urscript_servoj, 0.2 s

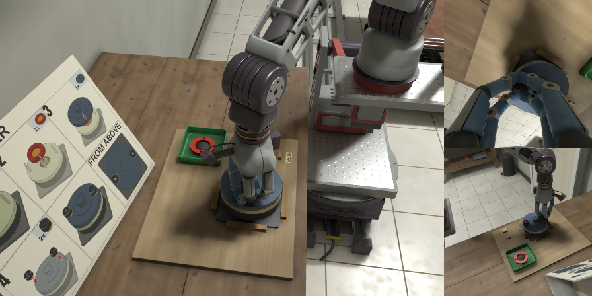R joints 31 39 88 0 53 118, 835 -318 89, 0 1 -100, -86 -51 0, 0, tips 18 -5 146, 18 4 146, -18 6 145, -18 -2 145. Torso joints 351. Base. Camera 1399 -283 720, -73 -11 -67, -15 99 0
servoj([0.5404, 0.6785, 1.5429, 0.0064, 0.9218, 2.0622])
rq_move(255)
set_thumb([0.018, -0.005, 0.146])
set_index([0.018, 0.004, 0.146])
set_middle([-0.018, 0.006, 0.145])
set_ring([-0.018, -0.002, 0.145])
set_torso([0.351])
set_base([0.000, 0.000, 0.0000])

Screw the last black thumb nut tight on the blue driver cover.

servoj([0.5402, 0.6793, 1.5412, 0.0025, 0.9276, 2.6055])
set_thumb([0.018, 0.038, 0.109])
set_index([0.018, -0.048, 0.086])
set_middle([-0.018, -0.045, 0.090])
set_ring([-0.018, 0.048, 0.088])
set_base([0.000, 0.000, 0.0003])
